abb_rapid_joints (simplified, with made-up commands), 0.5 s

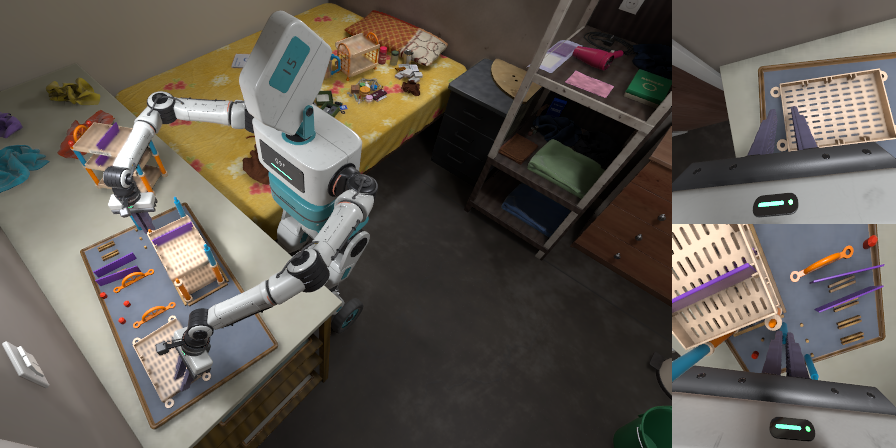R joints 100 47 -104 85 -83 84 -15, 524 -297 116, 0 0 -100, 78 -63 0, 8. L joints 97 21 -124 57 -81 43 32, 720 205 66, 47 -5 -88, -10 -99 0, 27. Torso joints 349. Base. Camera 650 701 1218, -44 -41 -80, -70 71 3
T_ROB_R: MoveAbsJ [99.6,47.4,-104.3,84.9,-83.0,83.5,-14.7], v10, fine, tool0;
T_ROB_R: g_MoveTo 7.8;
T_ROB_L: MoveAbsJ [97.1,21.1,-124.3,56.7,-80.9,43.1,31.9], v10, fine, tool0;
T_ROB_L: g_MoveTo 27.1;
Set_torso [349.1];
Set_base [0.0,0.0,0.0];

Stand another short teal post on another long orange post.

T_ROB_R: MoveAbsJ [107.7,47.0,-99.8,82.0,-78.7,94.9,-16.6], v200, fine, tool0;
T_ROB_R: g_MoveTo 0.0;
Set_base [-0.1,0.0,0.0];
